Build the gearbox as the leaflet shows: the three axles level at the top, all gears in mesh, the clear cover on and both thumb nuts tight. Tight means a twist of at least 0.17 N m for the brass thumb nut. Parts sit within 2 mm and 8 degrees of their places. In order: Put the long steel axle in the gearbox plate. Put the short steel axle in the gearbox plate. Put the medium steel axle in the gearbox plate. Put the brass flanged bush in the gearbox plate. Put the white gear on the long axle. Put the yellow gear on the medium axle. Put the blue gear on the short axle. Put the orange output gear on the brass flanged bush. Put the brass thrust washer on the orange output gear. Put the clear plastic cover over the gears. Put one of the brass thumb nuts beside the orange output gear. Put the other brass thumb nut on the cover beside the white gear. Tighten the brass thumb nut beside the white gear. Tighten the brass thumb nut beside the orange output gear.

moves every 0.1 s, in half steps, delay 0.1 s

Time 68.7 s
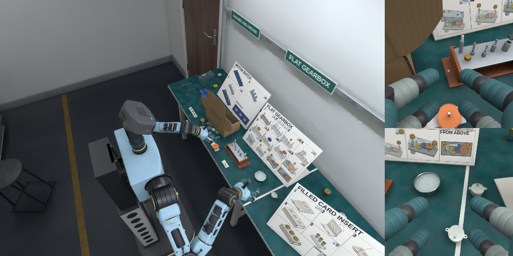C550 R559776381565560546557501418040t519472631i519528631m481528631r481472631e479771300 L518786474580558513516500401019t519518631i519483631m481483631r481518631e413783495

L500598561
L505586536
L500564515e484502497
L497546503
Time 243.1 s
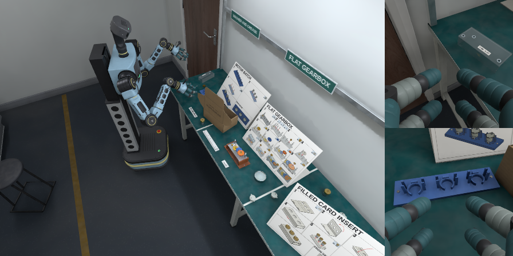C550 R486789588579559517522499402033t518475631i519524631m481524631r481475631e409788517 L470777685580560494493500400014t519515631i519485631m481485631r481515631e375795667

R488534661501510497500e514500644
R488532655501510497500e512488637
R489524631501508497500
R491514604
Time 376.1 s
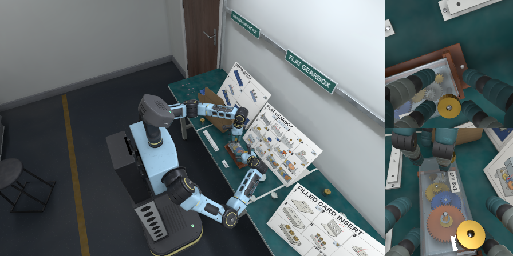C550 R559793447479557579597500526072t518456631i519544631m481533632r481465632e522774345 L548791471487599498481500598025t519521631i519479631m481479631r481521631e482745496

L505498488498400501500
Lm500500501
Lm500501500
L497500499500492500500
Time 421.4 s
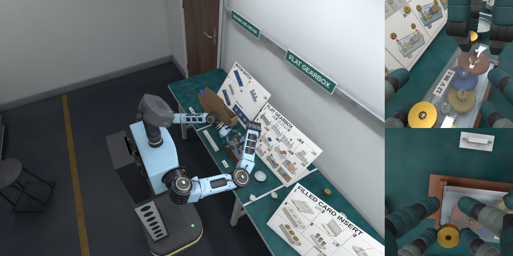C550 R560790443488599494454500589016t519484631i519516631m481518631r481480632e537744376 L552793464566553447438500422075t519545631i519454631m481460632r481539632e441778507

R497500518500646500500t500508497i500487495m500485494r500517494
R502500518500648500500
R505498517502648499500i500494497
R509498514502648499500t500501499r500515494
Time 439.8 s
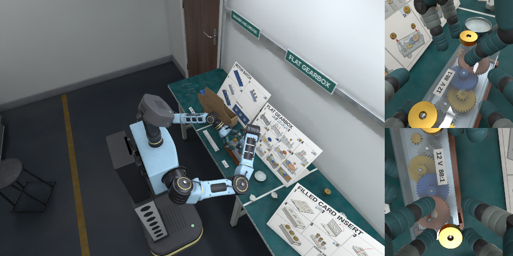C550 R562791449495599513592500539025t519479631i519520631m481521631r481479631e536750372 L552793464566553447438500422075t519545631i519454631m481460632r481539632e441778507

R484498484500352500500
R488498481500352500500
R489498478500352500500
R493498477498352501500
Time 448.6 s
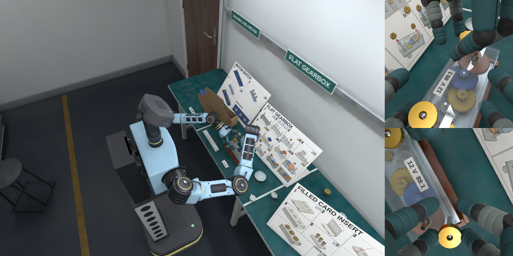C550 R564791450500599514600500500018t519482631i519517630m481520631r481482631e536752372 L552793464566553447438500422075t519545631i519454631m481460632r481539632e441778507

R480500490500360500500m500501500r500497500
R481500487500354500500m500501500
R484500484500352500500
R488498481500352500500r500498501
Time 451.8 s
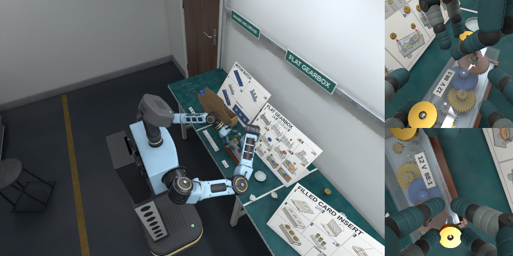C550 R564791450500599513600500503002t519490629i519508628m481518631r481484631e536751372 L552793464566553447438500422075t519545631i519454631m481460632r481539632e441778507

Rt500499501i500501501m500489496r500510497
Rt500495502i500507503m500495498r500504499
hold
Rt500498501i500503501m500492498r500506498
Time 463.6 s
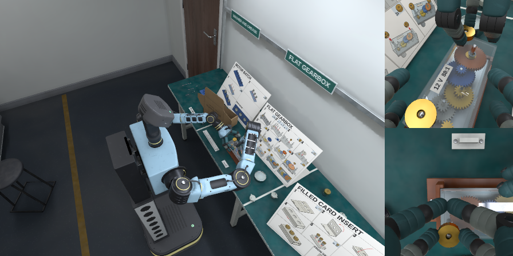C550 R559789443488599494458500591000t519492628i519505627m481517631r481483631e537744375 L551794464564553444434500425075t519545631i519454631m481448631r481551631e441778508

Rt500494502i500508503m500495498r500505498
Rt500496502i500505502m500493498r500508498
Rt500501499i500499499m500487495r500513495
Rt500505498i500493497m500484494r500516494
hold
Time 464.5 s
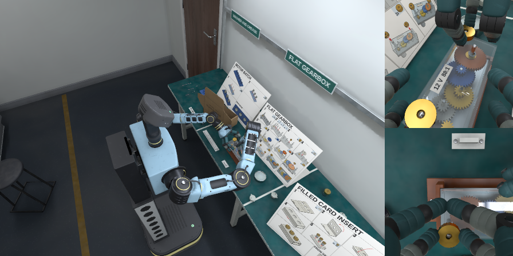C550 R559789443488599494458500591000t519491628i519505627m481517631r481483631e537744375 L551794464564553444434500425075t519545631i519454631m481450631r481550631e441778508

R495498497i500508503m500495499r500505499 L501496497
R492496496t500497501i500505502m500493498r500508498 L501496497499496498500
Rt500503498i500496498m500487495r500514495 L501496497
R495500497t500505498i500492497m500484494r500516494 L501496497500496500500
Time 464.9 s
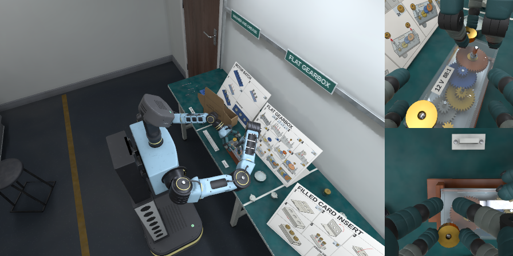C550 R559789443488599494458500591006t519488629i519510629m481518631r481482631e537744375 L551794463565553445435500424075t519545631i519454631m481450631r481550631e441778507

Ri500493497 L501496497500496500500
R499504498 L501496497500496500500
R500504500 L501496497500496500500
R500504500 L501496496500496500500
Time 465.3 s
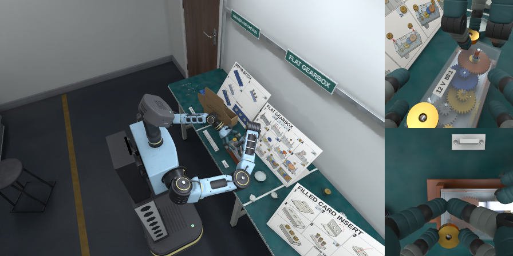C550 R559789443488599494458500591000t519491628i519505627m481517631r481483631e537744375 L552794463566553446437500423075t519545631i519454631m481450631r481550631e441778507

R500504500 L501496496500496500500
R500504500
R500504500
hold
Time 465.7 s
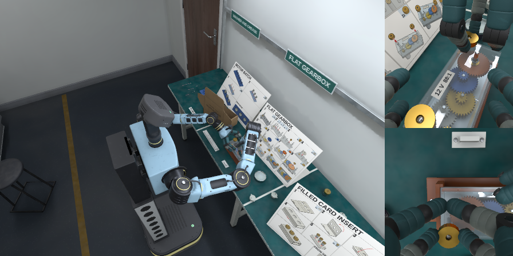C550 R560790443488599494458500591000t519491628i519505627m481517631r481483631e537744376 L552793463567553448438500421075t519545631i519454631m481450631r481550631e441779507

hold
hold
Lm500508500r500492500
Lm500516501r500484501
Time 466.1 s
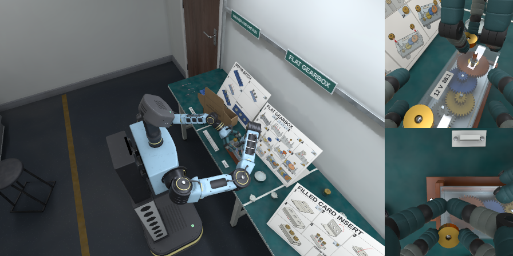C550 R560790443488599494458500591000t519491628i519505627m481517631r481483631e537744376 L552793463567553448438500421075t519545631i519454631m481450631r481550631e441779507

Lm500516501r500484501
Lm500516500r500485500
Lm500516499r500484499
hold
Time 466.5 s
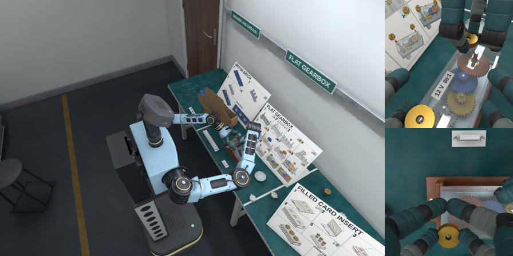C550 R560790443488599494458500591000t519491628i519505627m481517631r481482631e537744376 L552793463566553447438500422075t519545631i519454631m481459632r481540632e441779507

hold
hold
hold
R497502503500548500500
R497502509500594500500
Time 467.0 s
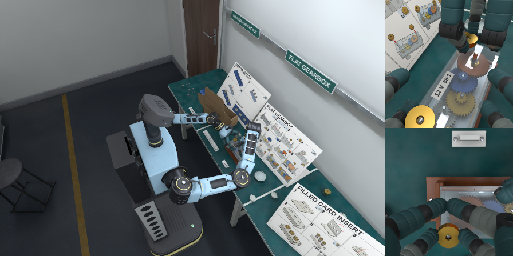C550 R560790443488599494458500591000t519491628i519505627m481517631r481482631e537744376 L552793463566553447437500422075t519545631i519454631m481460632r481540632e442778507

R498502515500632500500
R502500518500648500500e497516490
R503500518503654501500
R507500517503656501500
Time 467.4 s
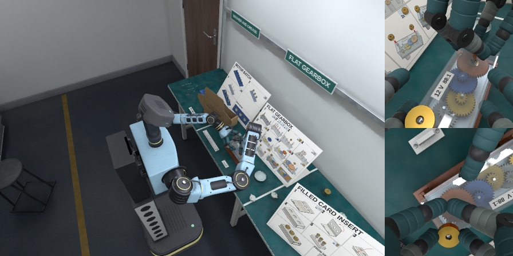C550 R560791446487599503523500597000t519491628i519505627m481517631r481483631e537746375 L552793463566553447437500422075t519545631i519454631m481460632r481540632e442778507

R511500513502656499500
R514500510502656499500
R517500507502658499500t500495502i500507503m500494499r500506498
R518500503502650499500t500498501i500503501m500491497r500510496e496516495
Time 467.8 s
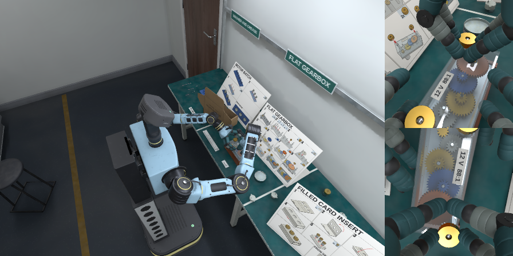C550 R562791449494599512588500548000t519491628i519505627m481517631r481483631e536749373 L552793463566553447437500422075t519545631i519454631m481460632r481540632e442778507

R513500500503610501500t500502499i500498499m500485494r500515494
R508500498502564499500i500495498
R501500497502528499500
Rr500515494
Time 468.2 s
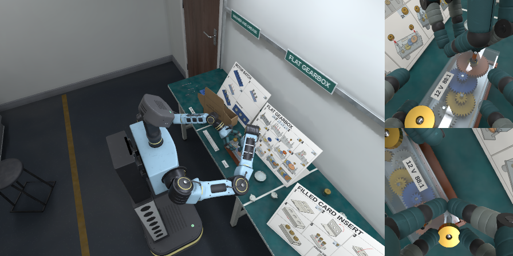C550 R564791450501599514600500492000t519491628i519505627m481517631r481483631e536752372 L552793463566553447437500422075t519545631i519454631m481460632r481540632e442779507

hold
Rt500498501i500502501m500489496r500511496
Rt500495502i500507502m500494498r500506498
R497500499500494500500t500494502i500509503m500496499r500504499
R495500497500482500500t500492502i500511503m500500499r500499500
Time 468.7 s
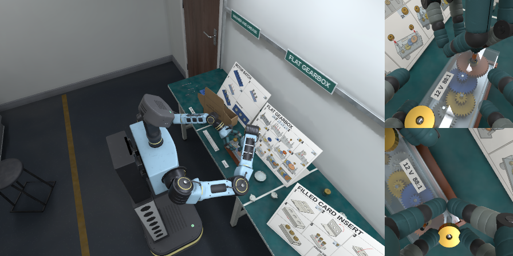C550 R564791450502599514600500491001t519490629i519507628m481518631r481483631e536752372 L552793463566553447437500422075t519545631i519454631m481460632r481540632e442779507

R491498497500446500500t500492501i500511502m500503500r500497500
R484496495500406500500t500494501i500508502r500496500
R481496493500376500500i500505501m500503500
R480496490500360500500m500501500r500497500
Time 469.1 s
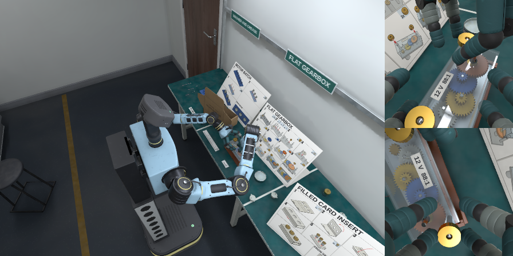C550 R563791449498599514599500513022t519481631i519519631m481520631r481481631e536751372 L552793463566553447437500422075t519545631i519454631m481460632r481540632e442779507

R481498487500354500500r500499500
R484498484500352500500
R488498481500352500500r500501500e503476516
R490496480500352500500e503474516
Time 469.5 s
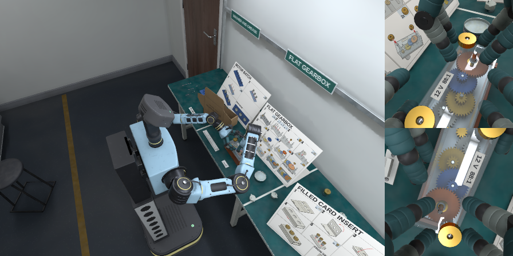C550 R561791448490599509563500578025t519479631i519521631m481521631r481478631e537749373 L552793463566553447437500422075t519545631i519454631m481460632r481540632e442779507

R493498477500352500500e505470515
R497498478500352500500e503474516
R502500479498352501500
R506500479498358501500
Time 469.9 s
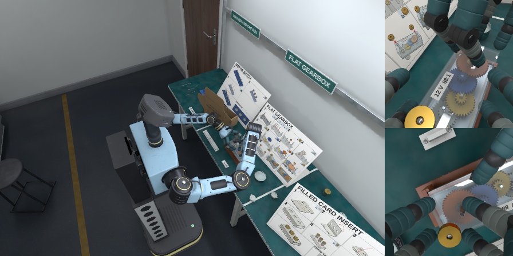C550 R560790445487599499488500599025t519479631i519521631m481521631r481479631e537745375 L552793463566553447437500422075t519545631i519454631m481460632r481540632e442778507

R503500484498396501500
R503500489500438500500
R500500494
hold
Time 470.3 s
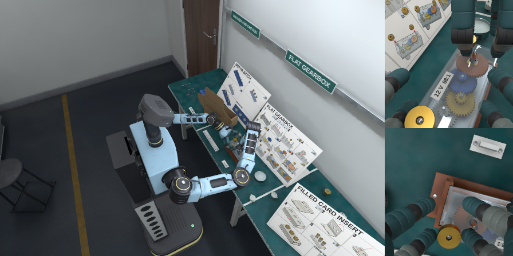C550 R561791442490599491433500574025t519479631i519521631m481521631r481479631e537743376 L552793463566553447437500422075t519545631i519454631m481460632r481540632e442778507

hold
Rm500500501
Rt500505500i500495500m500496500r500504500
R497498499500506500500
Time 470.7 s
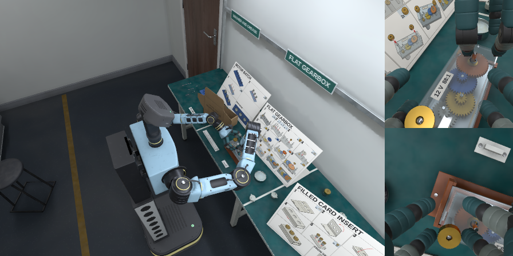C550 R561791442490599491430500571025t519480631i519521631m481521631r481479631e537743376 L552793463566553447437500422075t519545631i519454631m481460632r481540632e442778507

R496498499498518501500t500505500i500495500m500495500r500505500
R493498504498556501500t500504500i500496500m500495500r500499500
R490498509500594500500t500502499i500496499m500496499r500504499
R490498514500624500500t500504498i500492497m500491497r500510497
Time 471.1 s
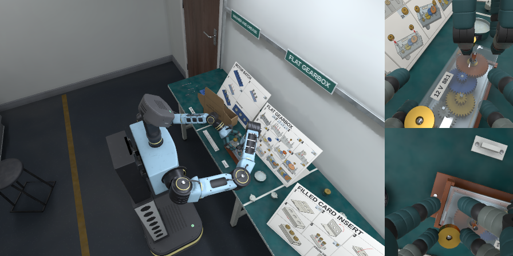C550 R561791442489599491436500577015t519485631i519516631m481518631r481481631e537743376 L552793463566553447437500422075t519545631i519454631m481460632r481540632e442778507

R495498516500640500500t500507496i500488494m500486494r500516494e498516492
R497500518500646500500t500506497m500486494e500514492
R502498518500648500500i500493497
R505498517502648499500t500501500i500497499
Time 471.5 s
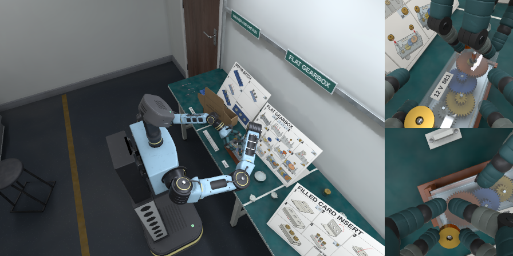C550 R560791445486599500500500600000t519491628i519506627m481518631r481483631e537745375 L552793463566553447437500422075t519545631i519454631m481460632r481540632e442778507

R509498516502648499500t500498501i500502501m500490496r500510496
R512498513502650499500t500495502i500508503m500496499r500503499
R516498510502650499500t500497501i500505502m500494498r500506498
R518498505502650499500t500501500i500498500m500488496r500512496
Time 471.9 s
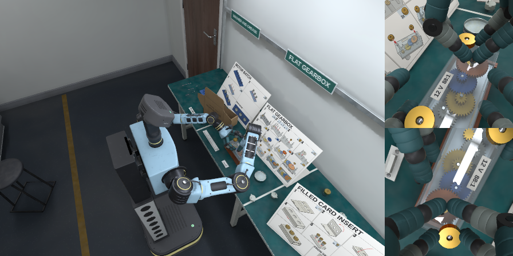C550 R561791449490599510572500570001t519490629i519507627m481518631r481483631e537749373 L552793463566553447437500422075t519545631i519454631m481460632r481540632e442779507

R517498501502642499500t500505498i500493497m500485494r500514494e496514495
R514498498502604499500
Ri500496498m500486495r500514495
R503498495500526500500t500501500
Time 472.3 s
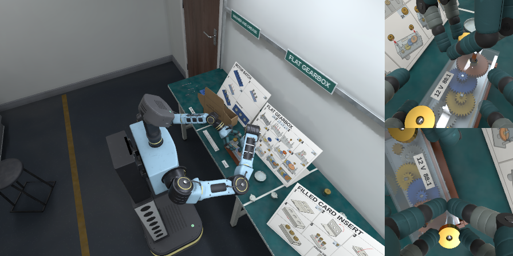C550 R564791450499599514600500502000t519491628i519505627m481517630r481483631e536751372 L552793463566553447437500422075t519545631i519454631m481460632r481540632e442778507

R499498496t500495502i500507503m500496499r500505499
Rm500497499r500504499
Rt500497501i500505502m500494498r500506498
Rt500501500i500499500m500491497r500509497
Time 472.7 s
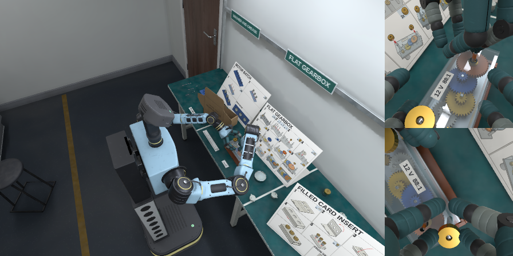C550 R564790450501599514600501491006t519488629i519510629m481518631r481482631e536751372 L552793463566553447437500422075t519545631i519454631m481460632r481540632e442778507

R497498497499494498500t500499500i500501500m500494498r500507498
R495498497499482498500t500495501i500506501m500499499r500501499
R491498497500446500500t500491501i500511502m500503500r500497500
R486496494500406500500t500492501r500497500
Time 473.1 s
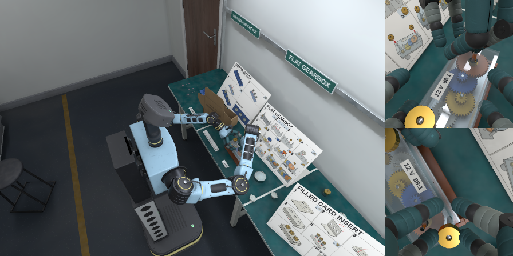C550 R564790450501599514600500493009t519487630i519511629m481518631r481482631e536751372 L552793463566553447437500422075t519545631i519454631m481460632r481540632e442778507

R481496491500374500500m500503501r500497500
R480496490500360500500
R481496487500354500500m500501500r500499500
R483498485500352500500
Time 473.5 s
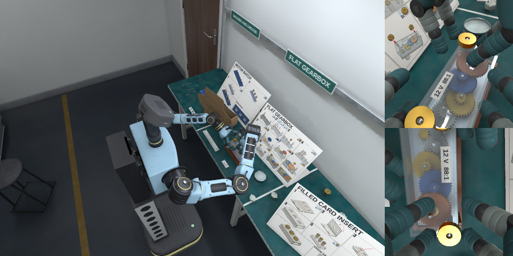C550 R562790449493599511583500556025t519479631i519520631m481521631r481479631e536749373 L552793463566553447437500422075t519545631i519454631m481460632r481540632e442778507

R486498481501352502500e505472515
R490498480501352502500
R495498477500352500500
R499498477500352500500
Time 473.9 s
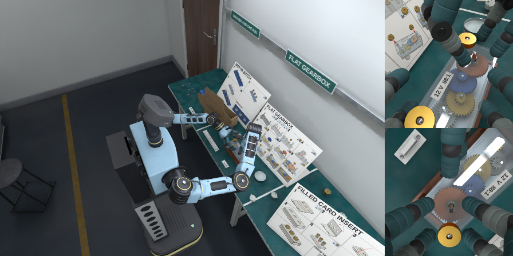C550 R560790446487599504527500596026t519479631i519521631m481521631r481478631e537746374 L552793463566553447437500422075t519545631i519454631m481460632r481540632e442778507

R504500478498352501500
R506500479498358501500
R504500486498396501500
R503500491500438500500
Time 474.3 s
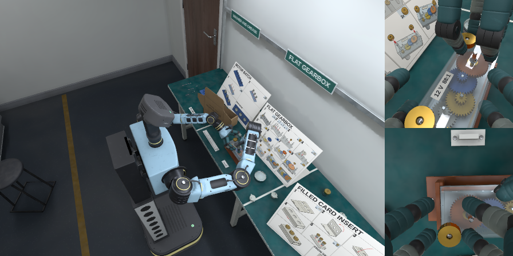C550 R560790443488599493451500587026t519479631i519521631m481521631r481478631e537743376 L552793463566553447437500422075t519545631i519454631m481460632r481540632e442778507

hold
hold
R497498497
hold
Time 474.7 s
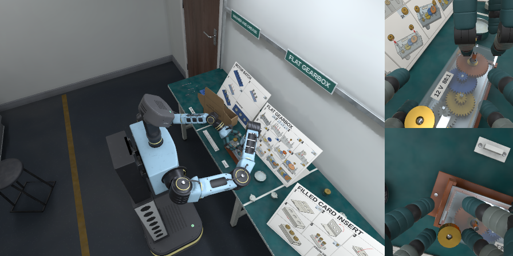C550 R561791442490599490430500571026t519479631i519521631m481521631r481478631e537743376 L552793463566553447437500422075t519545631i519454631m481460632r481540632e442778507

hold
R497498499500506500500t500504500i500496500m500496500r500504500
R496498499500520500500
R493498504500556500500i500495500r500504500
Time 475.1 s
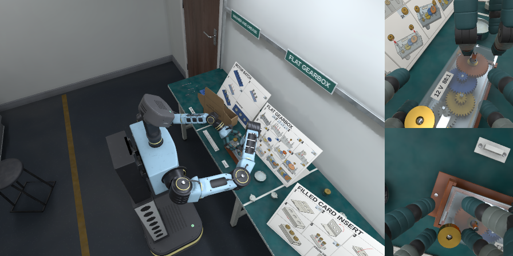C550 R561790442490599490430500572023t519480631i519519631m481520631r481480631e537743376 L552793463566553447437500422075t519545631i519454631m481460632r481540632e442778507

R490498509500594500500t500504500i500495500m500501500r500504500
R490498514500624500500t500504500m500501500r500499500e499512496
R493500517500640500500t500499500i500499499m500498499r500502499e498514494
R495500518500646500500t500501499i500495498m500492498r500507498e499514490
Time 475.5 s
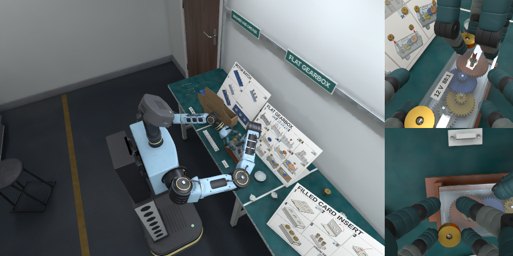C550 R560790444487599496472500596013t519485631i519514631m481520631r481481631e537744376 L552793463566553447437500422075t519545631i519454631m481460632r481540632e442778507

R500500519502648499500t500506498i500489496m500485496r500514496
R503498518502648499500t500509497i500487495m500484495r500516495
R507498517502648499500
R511498513500648500500
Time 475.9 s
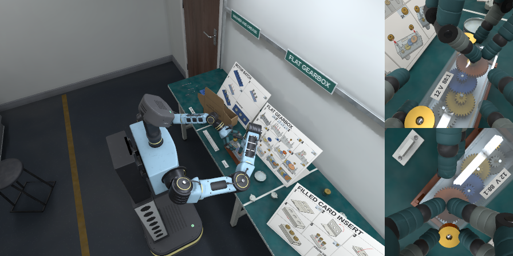C550 R560790447488599506548500588000t519491628i519505627m481517631r481483631e537747374 L552793463566553447437500422075t519545631i519454631m481460632r481540632e442778507

R514498510502650499500t500499500i500501500m500489496r500511496
R516498505502650499500t500495502i500506503m500495499r500505499
R518498503502642499500e496512495
R513498500502604499500t500500501i500500501m500490496r500510496
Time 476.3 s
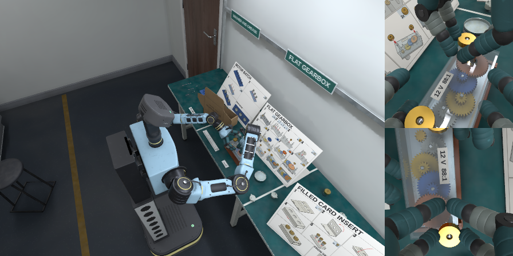C550 R563790450498599513598500517004t519487630i519508629m481518631r481483631e536751372 L552793463566553447437500422075t519545631i519454631m481460632r481540632e442778507

Rt500506498i500493497m500484494r500516494
R501500497500526500500i500492496
Rt500504498
Rt500499500i500501500m500489496r500511496
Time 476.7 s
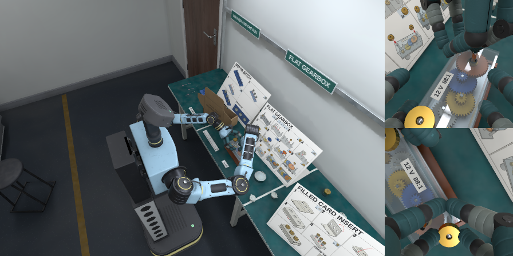C550 R564790450501599514600500492000t519491629i519504627m481517631r481483631e536751372 L552793463566553447437500422075t519545631i519454631m481460632r481540632e442778507

Rt500495501i500506502m500495498r500505498
Ri500506502m500495498
R497498497502494499500t500495501i500507502m500497499r500503498
R495498497502482499500t500494502i500510503m500501500r500499500
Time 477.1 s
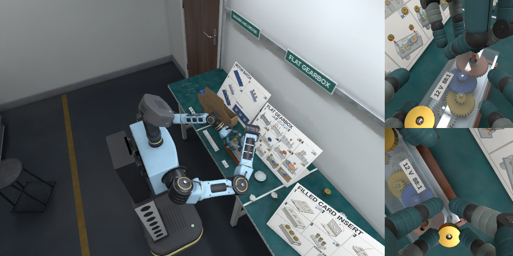C550 R564791450501599513600500491006t519487629i519509629m481518631r481483631e536751372 L552793463566553447437500422075t519545631i519454631m481460632r481540632e442778507

R489496497500446500500t500493501i500511502m500503500r500497500
R484496497500406500500t500494501i500509501r500497500
R481496493500376500500m500503500r500497500
R480496490500360500500i500503500m500501500r500499500
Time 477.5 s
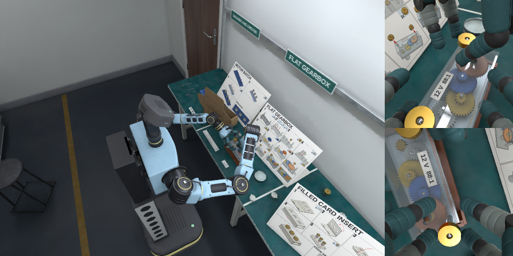C550 R563790449497599513598500522023t519480631i519519631m481520631r481480631e536750372 L552793463566553447437500422075t519545631i519454631m481460632r481540632e442778507

R481496487500354500500
R483498485500352500500
R486498481500352500500
R490498480501352502500e503474516
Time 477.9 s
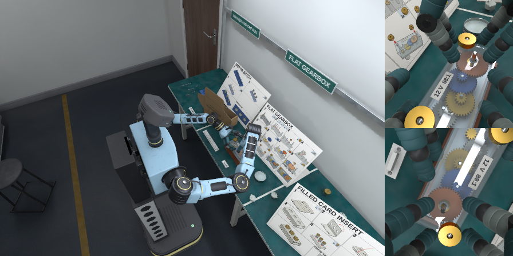C550 R560790448489599507554500584026t519479631i519521631m481521631r481479631e537748373 L552793463566553447437500422075t519545631i519454631m481460632r481540632e442778507

R495498477498352501500e503472516
R499498477498352501500e501476516
R504498478500352500500e502478514
R504500480500360500500e502482514
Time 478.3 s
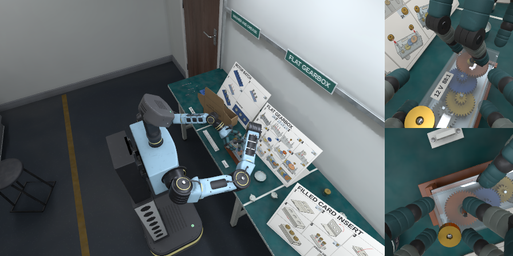C550 R560790444487599496469500595026t519479631i519521631m481521631r481479631e537744376 L552793463566553447437500422075t519545631i519454631m481460632r481540632e442778507

R503500484500396500500e502484508
R501500491498438501500e499490509
R500498494
hold
